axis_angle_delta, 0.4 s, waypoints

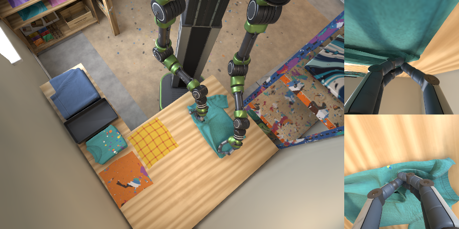R 422 18 39, 12 1 -99, -93 -36 -12, 0, tips 0 -4 146, 12 0 145, -12 8 148. L 653 159 39, 40 -58 -71, 83 56 0, 0, tips 0 7 145, 12 -4 147, -12 -3 146. Base. Camera 826 -263 1399, -30 7 -95, 1 100 7

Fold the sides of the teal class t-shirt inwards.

right position: 0.4 -1.1 4.0; rotation: 0.16 -0.40 -0.90 4.5; thumb: 0.0 2.7 -1.8; index: 0.0 -1.5 -0.9; middle: 0.0 -2.6 -1.4
left position: 0.0 0.0 0.0; thumb: 0.0 -2.5 -1.5; index: 0.0 2.1 -1.2; middle: 0.0 2.0 -1.1
base: 0.0 0.0 0.0
